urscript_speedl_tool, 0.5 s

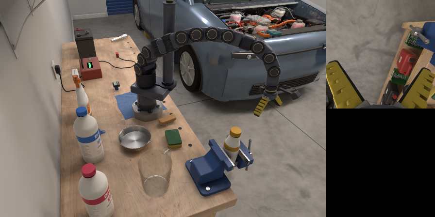R 429 558 704, 11 98 -15, -86 2 -50, 88. Camera 765, 0 62 79, 100 -1 0

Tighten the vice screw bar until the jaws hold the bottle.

halt
